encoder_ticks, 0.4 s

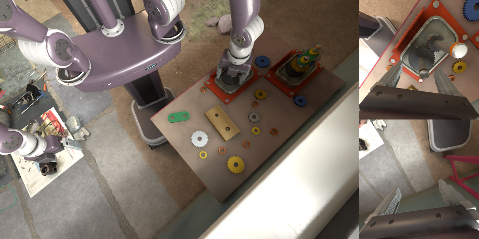R joints 38 12 37 115 0 16 -38, 283 -362 862, 0 0 -100, 0 100 0, 94. L joints 30 3 39 115 -8 23 -68, 292 338 893, -4 4 -100, 71 71 0, 79. Torso joints 678. Base. Camera 567 42 1453, -34 7 -94, 42 91 -8
2478,2184,2467,3360,2047,2230,1619,94,2392,2086,2496,3354,1960,2314,1272,79,678,0,0,2048

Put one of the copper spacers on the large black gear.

2479,2183,2467,3361,2049,2230,1617,94,2139,2077,2541,3340,1769,2401,1660,79,678,0,0,2048
